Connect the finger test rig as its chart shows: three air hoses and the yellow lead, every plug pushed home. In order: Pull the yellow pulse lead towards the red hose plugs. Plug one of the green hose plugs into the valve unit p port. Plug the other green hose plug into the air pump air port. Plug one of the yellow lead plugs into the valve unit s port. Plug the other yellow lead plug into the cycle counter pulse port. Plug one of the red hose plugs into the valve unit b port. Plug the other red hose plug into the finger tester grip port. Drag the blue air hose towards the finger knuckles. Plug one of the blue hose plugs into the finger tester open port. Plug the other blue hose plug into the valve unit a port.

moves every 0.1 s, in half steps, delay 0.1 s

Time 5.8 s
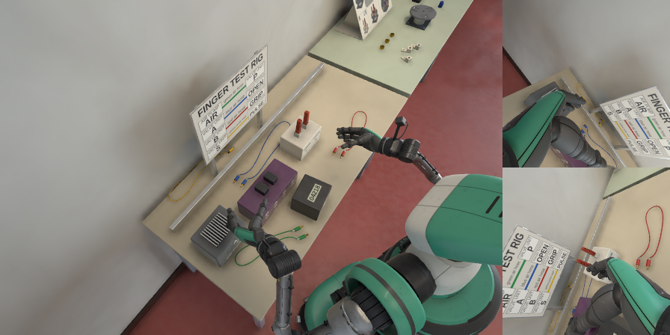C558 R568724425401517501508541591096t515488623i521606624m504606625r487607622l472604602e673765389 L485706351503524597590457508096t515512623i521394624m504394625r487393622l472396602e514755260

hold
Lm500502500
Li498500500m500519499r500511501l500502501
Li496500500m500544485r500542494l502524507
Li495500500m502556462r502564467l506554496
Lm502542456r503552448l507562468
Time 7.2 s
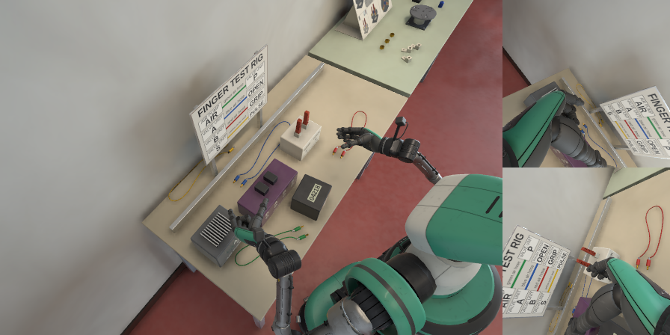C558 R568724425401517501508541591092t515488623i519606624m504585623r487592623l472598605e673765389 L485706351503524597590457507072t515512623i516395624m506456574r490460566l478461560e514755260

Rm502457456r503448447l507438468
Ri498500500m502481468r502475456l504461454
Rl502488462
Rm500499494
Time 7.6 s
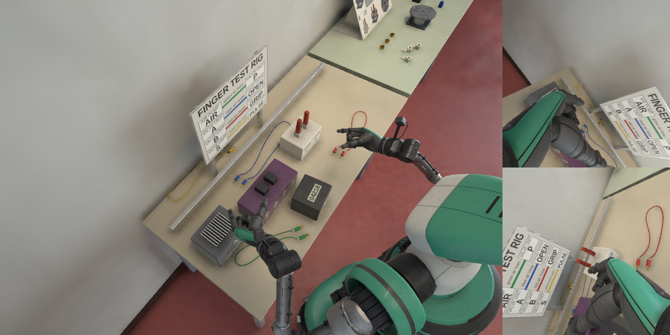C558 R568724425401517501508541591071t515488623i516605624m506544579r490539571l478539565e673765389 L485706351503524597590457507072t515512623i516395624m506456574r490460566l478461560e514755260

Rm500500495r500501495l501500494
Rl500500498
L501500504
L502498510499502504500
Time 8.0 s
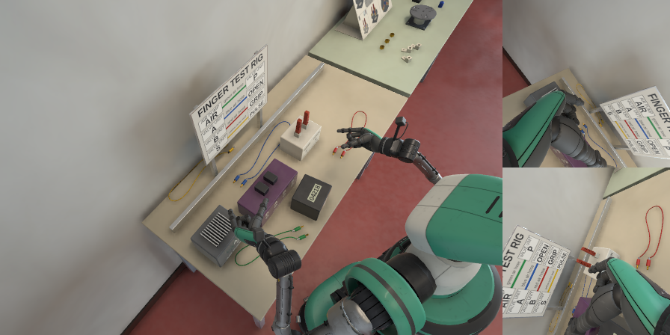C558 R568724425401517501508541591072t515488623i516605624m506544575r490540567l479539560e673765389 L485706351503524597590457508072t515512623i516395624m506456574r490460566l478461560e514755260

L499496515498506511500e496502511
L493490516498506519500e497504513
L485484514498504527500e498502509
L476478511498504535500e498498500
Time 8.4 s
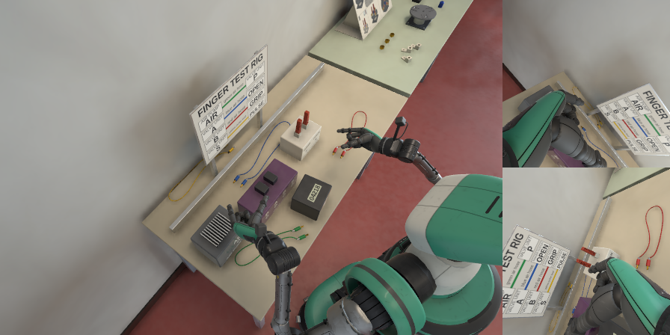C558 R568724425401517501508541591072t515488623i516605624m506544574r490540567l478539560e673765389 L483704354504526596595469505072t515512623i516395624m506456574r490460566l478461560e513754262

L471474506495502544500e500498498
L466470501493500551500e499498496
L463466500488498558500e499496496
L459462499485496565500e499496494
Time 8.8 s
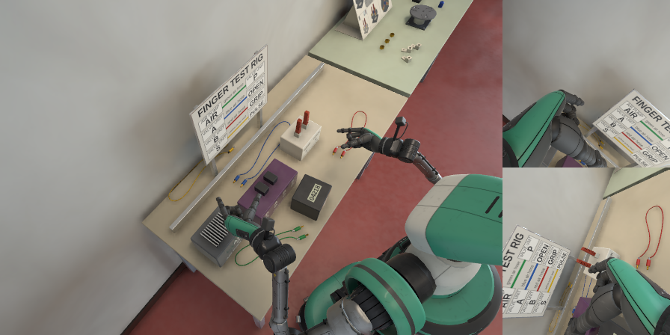C558 R568724425401517501508541591072t515488623i516605624m506544574r490540567l478539560e673765389 L476699355495532595600505504072t515512623i516395624m506456574r490460566l478461560e512754261

L458460497481494572500e501494494
L458458493476490577500e501496494
L457454491471486582500e499494494
L459454491466482589500e499496494
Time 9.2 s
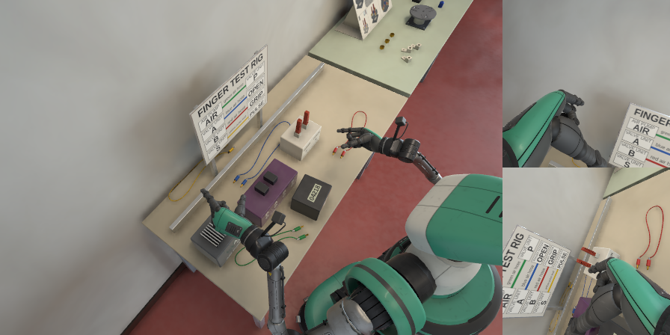C558 R568724425401517501508541591072t515488623i516605624m506544574r490540567l478539560e673765389 L466690354470539587583556504072t515512623i516395624m506456574r490460566l478461560e512752260

L463452490461478594500e498496492
L469450488456474598500e498494492
L473448488450468601500e499492494
L479450490447464604500e501494494
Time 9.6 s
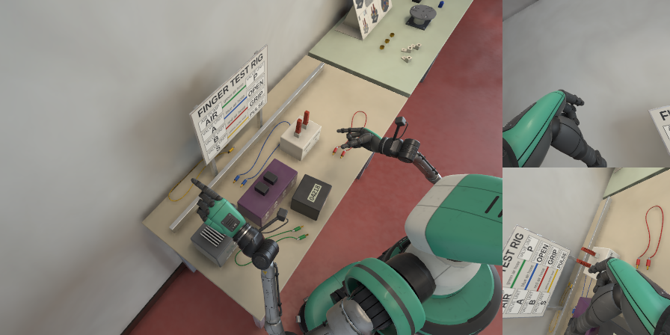C558 R568724425401517501508541591072t515488623i516605624m506544574r490540567l478539560e673765389 L459681351436532570536593491072t515512623i516395624m506456574r490460566l478461560e511750258

L488452492444460609500e501494494
L497454497440456611500e498494492
L506458501441452613500e497492495
R500498500 L516462509441450615500e497492495
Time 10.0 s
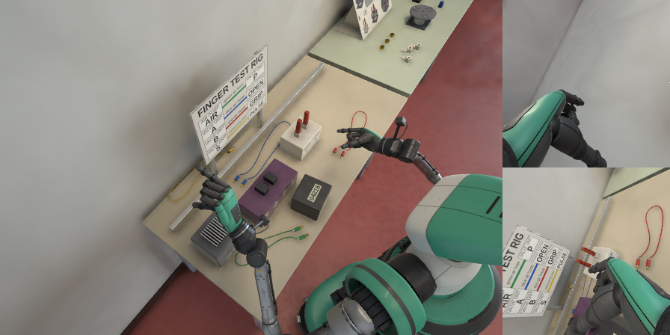C558 R568724425401517501508541591072t515488623i516605624m506544574r490540567l478539560e673765389 L456669349408484537465577447072t515512623i516395624m506456574r490460566l478461560e510748256

L526472517440448618500e497490495
L533482521440448620500e496490493
L540494524443448621500
L542504524443450621500
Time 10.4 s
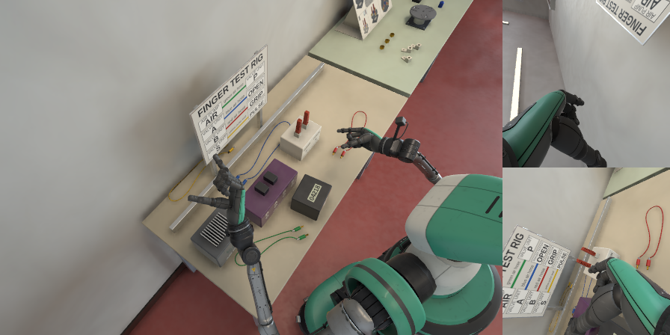C558 R568724425401517501508541591072t515488623i516605624m506544574r490540567l478539560e673765389 L464663353437427527455506411072t515512623i516395624m506456574r490460566l478461560e510746255

L542516524445452623500e500478480
L540532524445458623500e499476478
L536548525446464620500e500478480
L531566528446470618500e498478482
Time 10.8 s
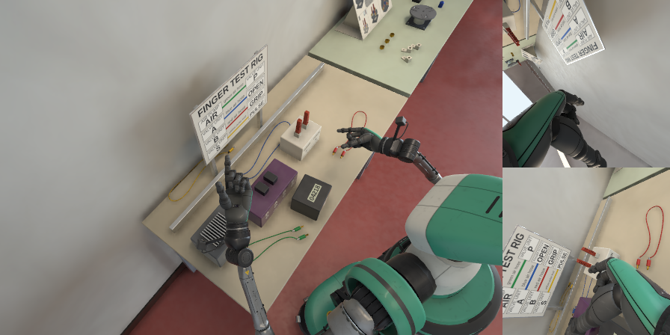C558 R568724425401517501508541591072t515488623i516605624m506544574r490540567l478539560e673765389 L473667358494412547498453412072t515512623i516395624m506456574r490460566l478461560e510743252

L524578523447478614500e499476484
L514590517446486608500e499478484
L504596507447492602500e497478486
L496600499447498596500e497480488
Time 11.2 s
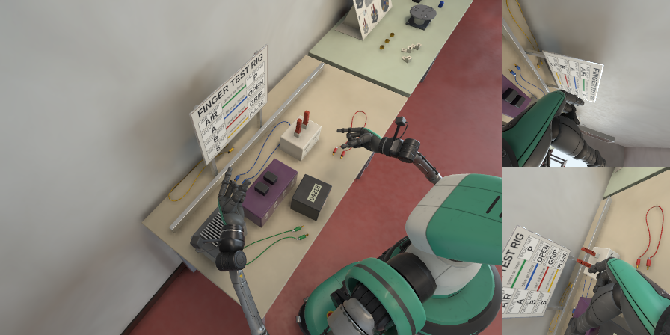C558 R568724425401517501508541591072t515488623i516605624m506544574r490540567l478539560e673765389 L479689363548461579558446438072t515512623i516395624m506456574r490460566l478461560e510738248

L490598490450502589500e497480488
L484594481450506581500
L478590474452510570500
L475578469454512561500
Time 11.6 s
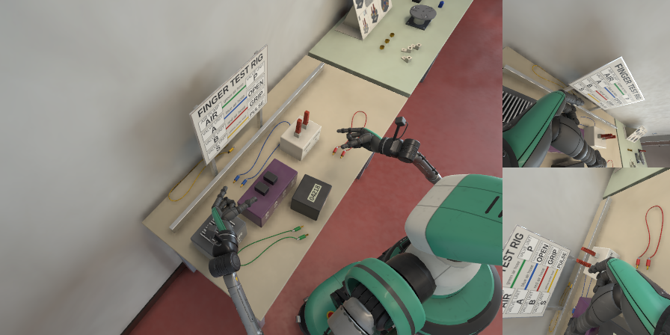C558 R568724425401517501508541591072t515488623i516605624m506544574r490540567l478539560e673765389 L476712359557521579581468450072t515512623i516395624m506456574r490460566l478461560e509734246

L474572465457512555500
L475562462459514548500
L477552462463514539500
L480542463468512532500
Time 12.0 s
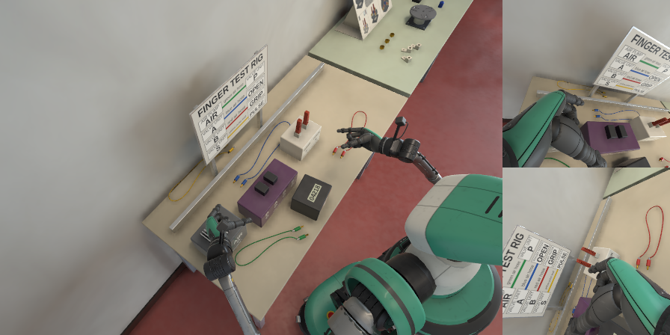C558 R568724425401517501508541591072t515488623i516605624m506544574r490540567l478539560e673765389 L471727351551561561584482449072t515512623i516395624m506456574r490460566l478461560e509731245

L483534469473510526500
L486526474478508519500
L490518482485506514500
L494510489492504508500
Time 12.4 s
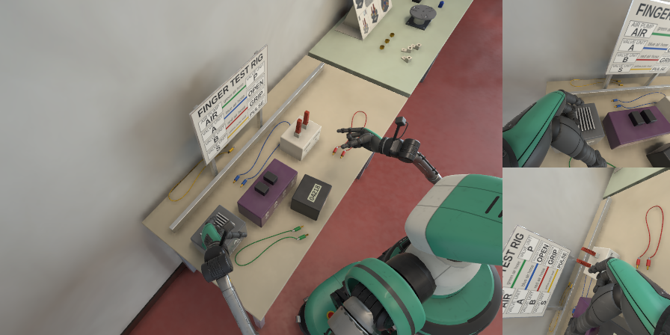C558 R568724425401517501508541591072t515488623i516605624m506544574r490540567l478539560e673765389 L468733344544576547583486446072t515512623i516395624m506456574r490460566l478461560e509730244

L497504495
L500500498498500500500
hold
hold
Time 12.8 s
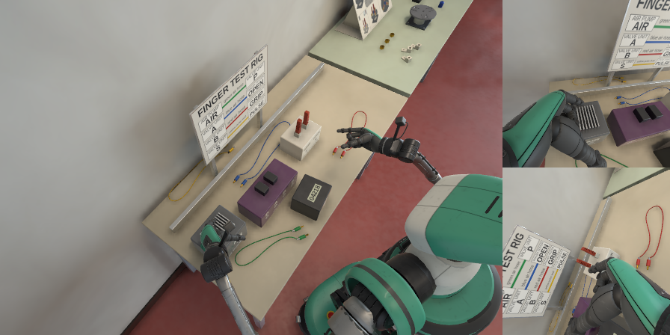C558 R568724425401517501508541591072t515488623i516605624m506544574r490540567l478539560e673765389 L467734344543578545583486446072t515512623i516395624m506456574r490460566l478461560e509730244

hold
R500498502502500500500
R501496506508500498500
R502494510516498497500
R503490516523498493500e507494503
R503488522528498490500e505494503
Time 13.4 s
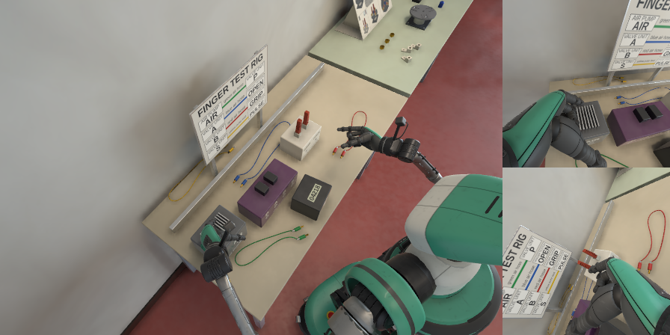C558 R569723427402519502508534594072t515488623i516605624m506544574r490540567l478539560e675764390 L467734344543578545583486446072t515512623i516395624m506456574r490460566l478461560e509730244

R504484526536500488500e507494505
R506482529546500486500e511492506
R507478533553500480500e514490507
R508476537558500477500e516486509
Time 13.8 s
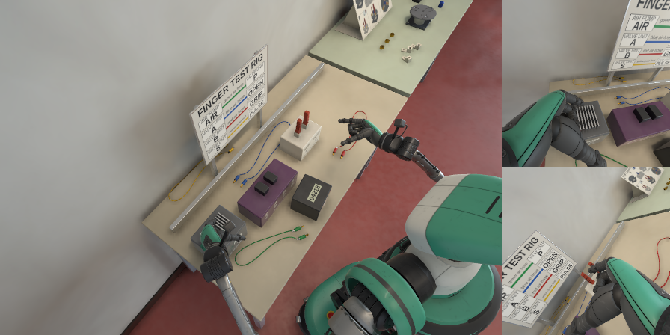C558 R570720432404527507509505599072t515488623i516605624m506544574r490540567l478539560e677762391 L467734344543578545583486446072t515512623i516395624m506456574r490460566l478461560e509730244

R511472539566500473500e518484508
R515472540571502468500e518486508
R515468542578506462500e519484510
R518466543585508457500e521482510
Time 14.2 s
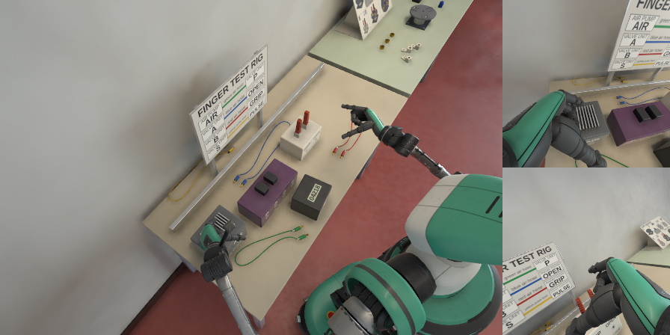C558 R572715441411539524505456590072t515488623i516605624m506544574r490540567l478539560e681759394 L467734344543578545583486446072t515512623i516395624m506456574r490460566l478461560e509730244

R519464541589510450500e523480509
R521462540592514445500e524478509
R523460538598516442500e524476507
R524460536603518437500e526476507
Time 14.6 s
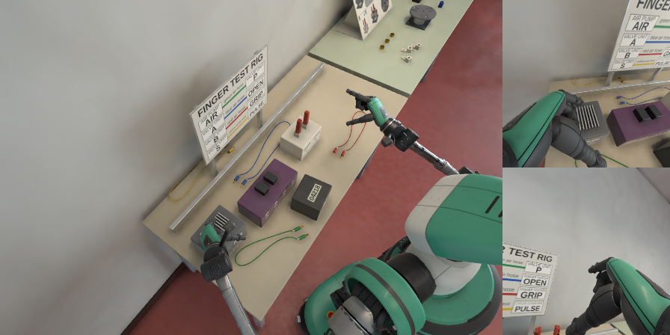C558 R577708451431542558485412545072t515488623i516605624m506544574r490540567l478539560e685754396 L467734344543578545583486446072t515512623i516395624m506456574r490460566l478461560e509730244

R523460532606522434500e526476507
R522458528608526431500e526474507
R521458522611528429500e526472507
R518462517615530426500e526470507
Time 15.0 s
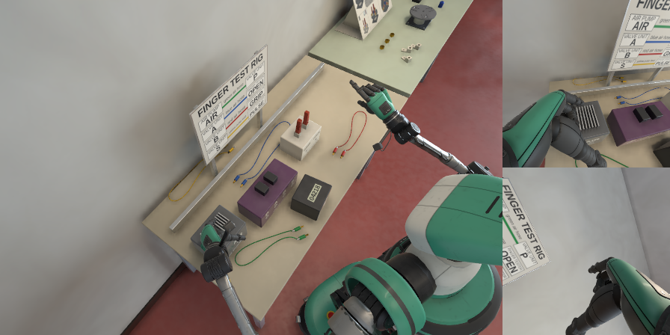C558 R583698459457510590443420482072t515488623i516605624m506544574r490540567l478539560e691748398 L467734344543578545583486446072t515512623i516395624m506456574r490460566l478461560e509730244

R515468511617532425500e526470505
R511472504617532425500e525468503
R508480498617530425500
R505492497617528425500
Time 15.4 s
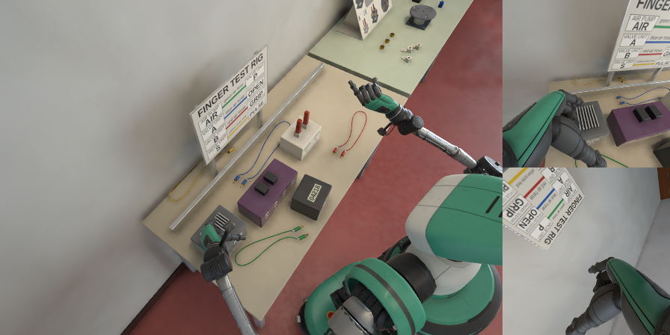C558 R586691461468460586411481458072t515488623i516605624m506544574r490540567l478539560e695743398 L467734344543578545583486446072t515512623i516395624m506456574r490460566l478461560e509730244

R505504495617526425500e527466500
R505516495615522426500
R505528497612516424500
R510538500608512425500e524462499
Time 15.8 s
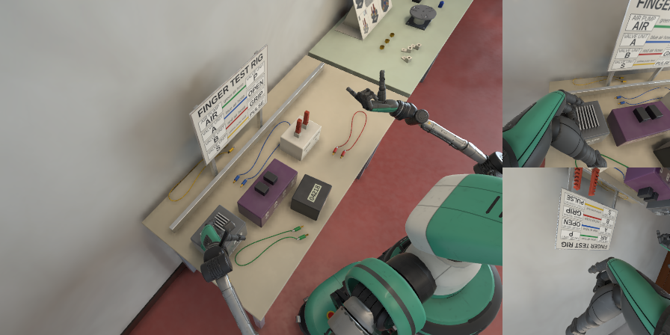C558 R586691458443426534420561498072t515488623i516605624m506544574r490540567l478539560e701735398 L467734344543578545583486446072t515512623i516395624m506456574r490460566l478461560e509730244

R515550505605508426500e526460496
R523558509599504427500
R530564514590500427500
R539566518583496429500
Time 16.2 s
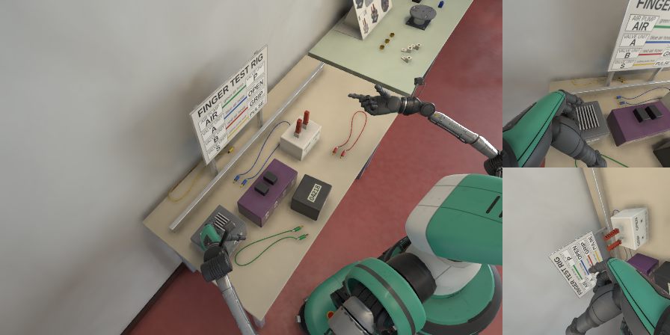C558 R588703457410457490459574554072t515488623i516605624m506544574r490540567l478539560e706728397 L467734344543578545583486446072t515512623i516395624m506456574r490460566l478461560e509730244

R548566522575492430500
R555566525567490432500
R559562528560488436500
R563554527552486439500
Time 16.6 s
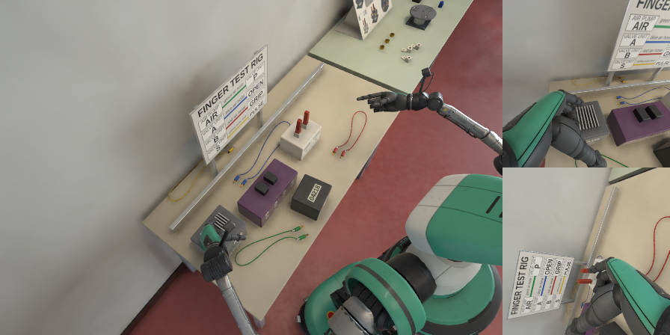C558 R598720461404514476485549586072t515488623i516605624m506544574r490540567l478539560e710722396 L467734344543578545583486446072t515512623i516395624m506456574r490460566l478461560e509730244

R565546527545486443500
R564542523536488449500
R562536521529490455500
R557526518524490460500
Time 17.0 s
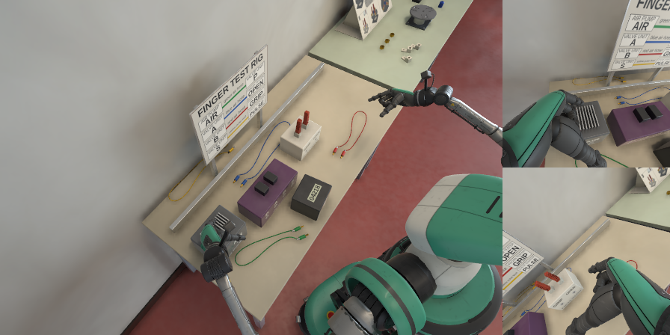C558 R613731467420556477491526596072t515488623i516605624m506544574r490540567l478539560e712717394 L467734344543578545583486446072t515512623i516395624m506456574r490460566l478461560e509730244

R549520516519490465500
R539516512514492472500
R530512508510494479500
R520506506507496486500
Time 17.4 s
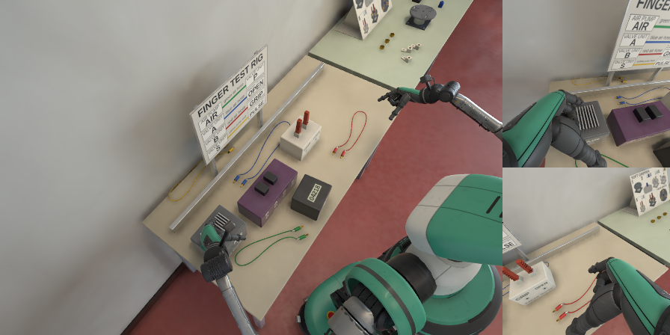C558 R623736470437575481489516598072t515488623i516605624m506544574r490540567l478539560e713715393 L467734344543578545583486446072t515512623i516395624m506456574r490460566l478461560e509730244

R511502502
hold
hold
hold
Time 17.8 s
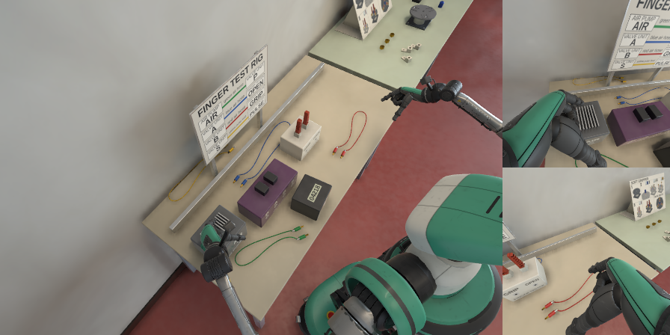C558 R625737470440578482488514598072t515488623i516605624m506544574r490540567l478539560e713715393 L467734344543578545583486446072t515512623i516395624m506456574r490460566l478461560e509730244

L487508495498498502500t500495501i500505501
L469518490497496505500t500489501i500511501
L446532485492492508500t500489501i500511501
L428542481487488513500t500489500i499513496
L411554477482484518500t500490495i499513488
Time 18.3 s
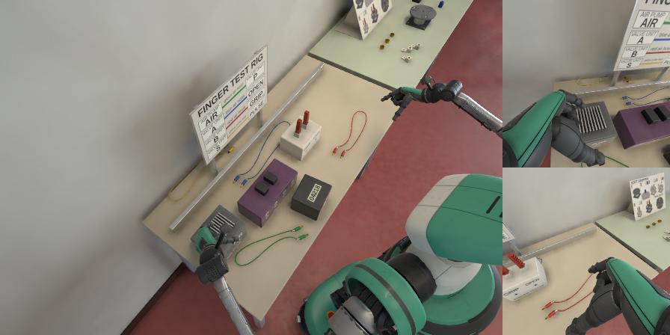C558 R625736470440578482488514598072t515488623i516605624m506544574r490540567l478539560e713715393 L459739341538582544585487449056t515502624i516406625m506456574r490460566l478461560e508728244

L404558474480482521500t500488487i501514483
R500500500 L407556475482482518500t500488483i501510486
L417550477483484516500t501491486i502510493
L437538483486490511500t501489493i501510499
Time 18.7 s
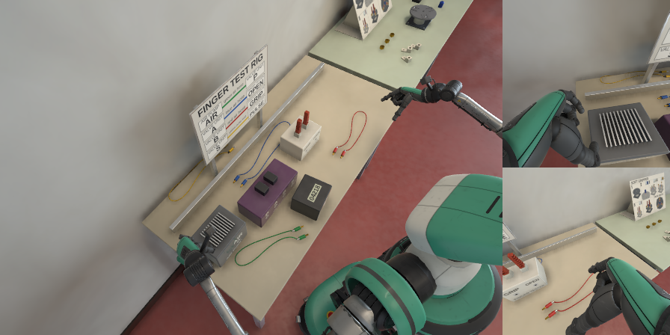C558 R625737470440578482488514598072t515488623i516605624m506544574r490540567l478539560e713715393 L440751336523591536592492461032t516486611i516423608m506456574r490460566l478461560e505723246

L457526489492494508500t501489498i501510500
L478512495t501489499i500505500
L493504497t500497500i500502499
Lt501494497i502510495m500500498r500499498l501500498
